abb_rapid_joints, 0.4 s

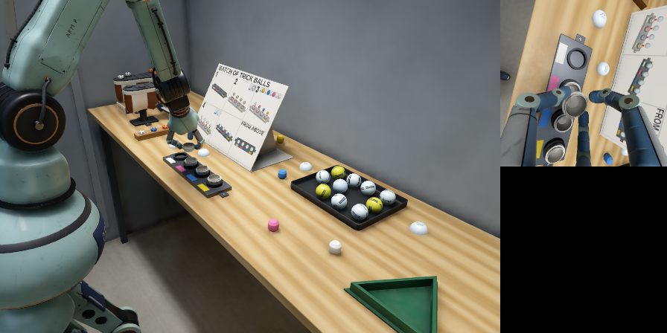R joints -29 24 131 113 15 -88, 355 290 103, 21 45 -86, 97 3 26, 36, tips 0 -30 146, 15 9 143, -26 14 146. Torso joints 286. Base. Camera 147 -823 585, 31 83 -46, 94 -35 0
MoveAbsJ [-28.5,24.1,131.0,112.8,15.4,-88.1], vmax, fine, tool0;
g_MoveTo 35.6;
Set_thumb [0.0,-30.3,146.2];
Set_index [15.3,9.1,142.8];
Set_middle [-25.5,14.5,146.3];
Set_torso [285.9];
Set_base [0.0,0.0,0.0];

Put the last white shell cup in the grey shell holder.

MoveAbsJ [-34.7,27.5,129.5,117.0,15.9,-93.9], vmax, fine, tool0;
g_MoveTo 20.6;
Set_thumb [0.0,-21.7,144.0];
Set_index [15.2,9.1,142.9];
Set_middle [-18.1,2.6,142.2];
Set_base [0.0,0.2,0.0];
